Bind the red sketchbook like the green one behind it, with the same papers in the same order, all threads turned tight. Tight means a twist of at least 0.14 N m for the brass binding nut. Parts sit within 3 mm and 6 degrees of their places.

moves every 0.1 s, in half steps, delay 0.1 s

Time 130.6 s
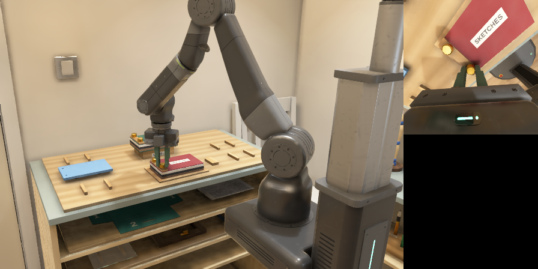C518 R471621539500600500591500460021e511489499

R504502500500620500500
R504502498500620500500
R502502498500620500500
R502502498500620500500
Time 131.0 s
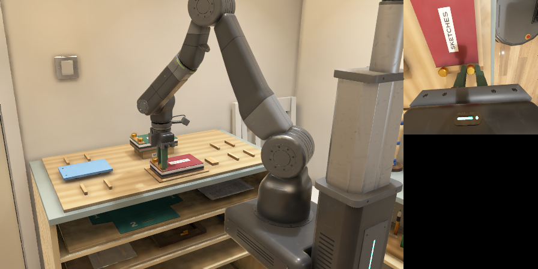C518 R471621539500600500526500403021e511489499

R502502498500622500500
R502502498500622500500
R502502498500620500500
R502502498500620500500
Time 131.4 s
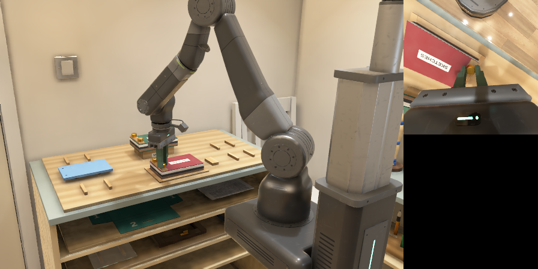C518 R471621539500600500441500420021e511489499

R502502498500620500500
R502502498500620500500
R502502498500620500500
R502502498500622500500
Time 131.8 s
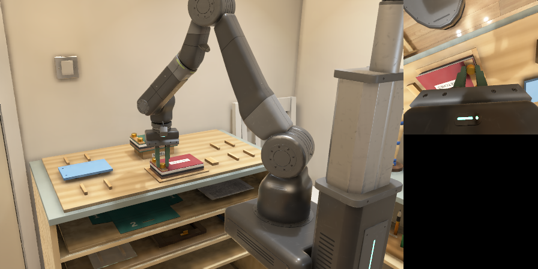C518 R471621539500600500400500496021e511489498

R502502498500622500500
R502502498500620500500
R502502498500620500500
R502502498500620500500
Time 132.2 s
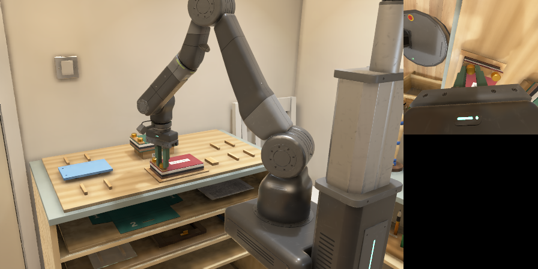C518 R471621539500600500435500576021e511489498

R502502498500620500500
R502502500500620500500
R502502500500612500500
R502502500500572500500
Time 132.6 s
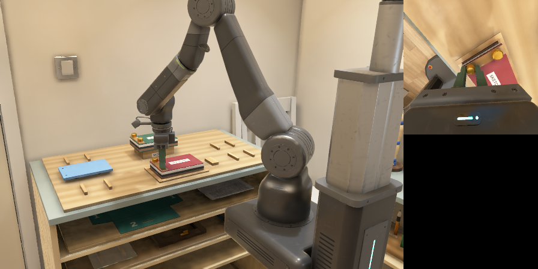C518 R471621539500600500516500599021e511489499

hold
hold
hold
R502502498500500500510
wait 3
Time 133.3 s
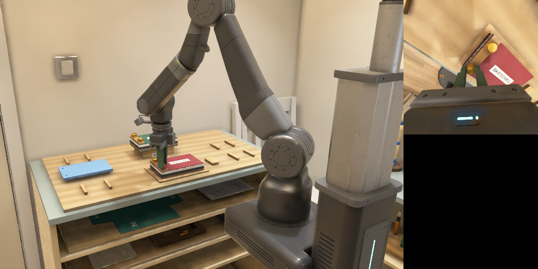C518 R471621539500600500527500596021e511489499

hold
R502498500
R502496500500474500500
R502494500500426500500
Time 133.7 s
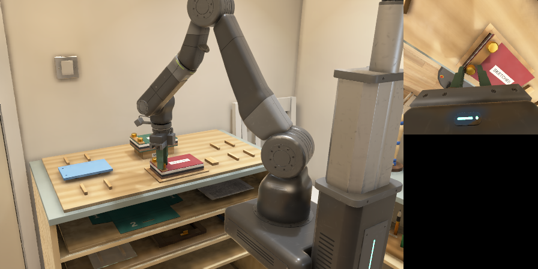C518 R471621539500600500525500597031e511489499

R502494498500392500500
R502496498500382502500
R502498498500380500500
R502500500500380500500
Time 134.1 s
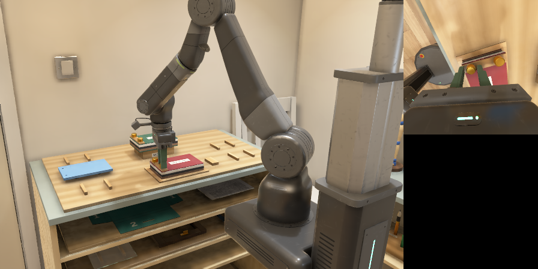C518 R471620539500600500459500591031e511489498

R502500500500380500500
R502498500500380500500
R502498498500380500500
R502498498498380500500
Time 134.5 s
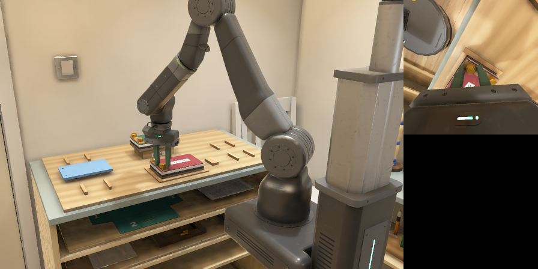C518 R471620539500600500401500514031e511489498

R502500500498380500500
R502500500500380500500
R502498498500380500500
R502498498500380500500
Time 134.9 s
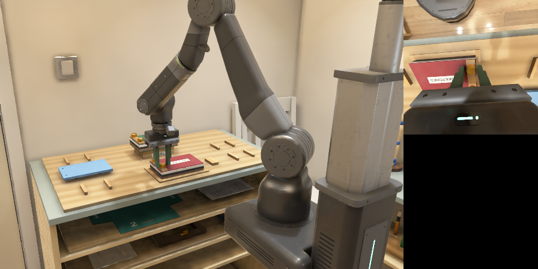C518 R471621539500600500420500440031e511489499

R502498500500380500500
R502498500500380500500
R502498498500382502500
R502500498500382502500
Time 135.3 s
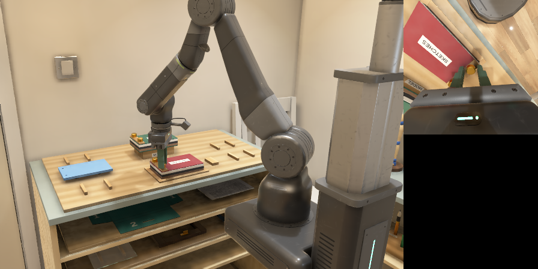C518 R471620539500600500497500400031e511489498

R502500500500380500500
R502498500500380500500
R502498498500380500500
R502498498500380500500
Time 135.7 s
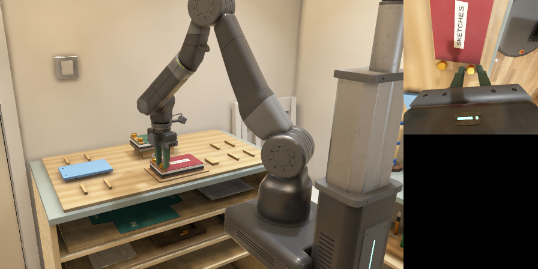C518 R471621539500600500583500444031e511489499

R502498500500380500500
R502498500500380502500
R502500500500380502500
R502500498500380500500
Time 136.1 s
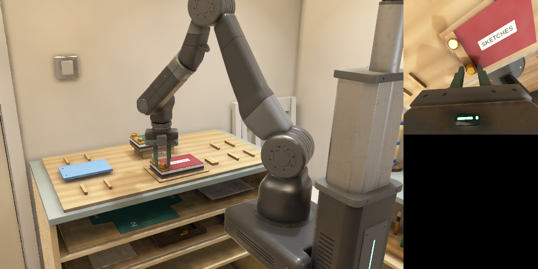C518 R471620539500600500595500530031e511489499

R502498498500406500500
R502498498500454500500
R502498500
hold
